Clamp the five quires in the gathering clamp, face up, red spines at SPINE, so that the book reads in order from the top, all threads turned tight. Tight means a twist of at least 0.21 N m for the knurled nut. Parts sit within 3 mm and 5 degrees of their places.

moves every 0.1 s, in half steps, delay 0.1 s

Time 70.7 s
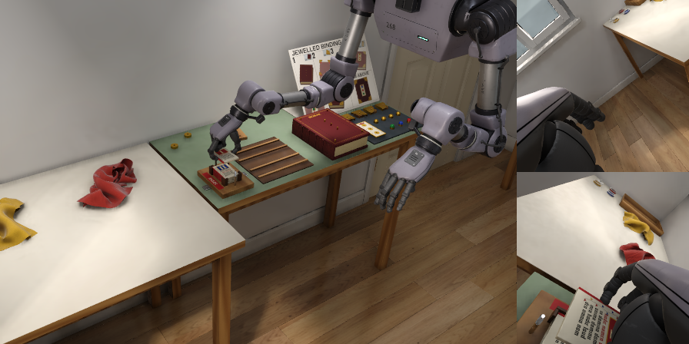C533 R483732630500600500413500451034t515513614i524579615m505545563r488543555l472540551e576687679 L599698536500600500581500558096t515512623i526395624m505394625r484394622l460398603e674687595

hold
hold
hold
hold
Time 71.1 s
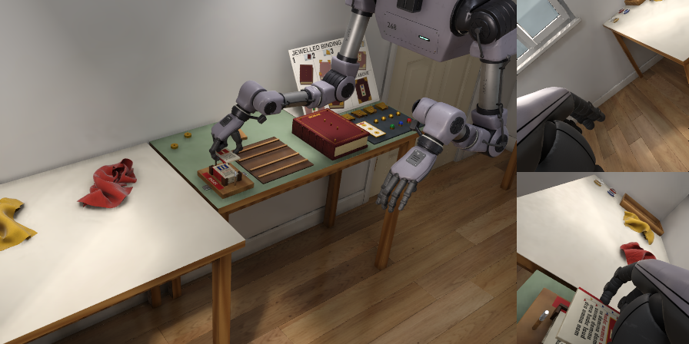C533 R483732631500600500413500451034t515513614i524579615m505545563r488543555l472540551e576687679 L599698537500600500581500558096t515512623i526395624m505394625r484394622l460398603e675687596

R499516502
R499532502
R499538502
R497534501
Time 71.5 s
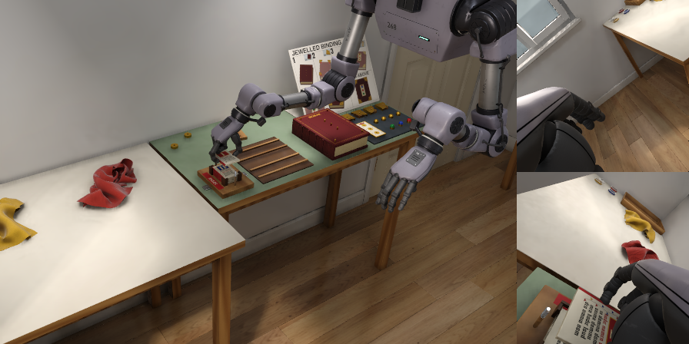C533 R483736631500600500413500451034t515513614i524579615m505545563r488543555l472540551e576687679 L599698537500600500581500558096t515512623i526395624m505394625r484394622l460398603e674687596

R497522501
hold
hold
hold
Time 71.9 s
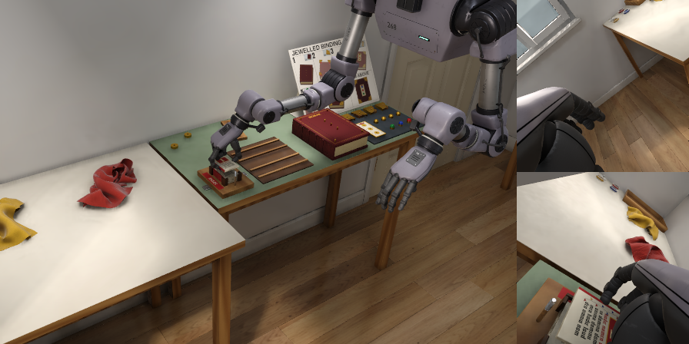C533 R483740631500600500413500451034t515513614i524579615m505545563r488543555l472540551e575687679 L599698537500600500581500558096t515512623i526395624m505394625r484394622l460398603e674687596

R502514501504502505500
R504530501507504507500
R506534499
R500524500503500502500
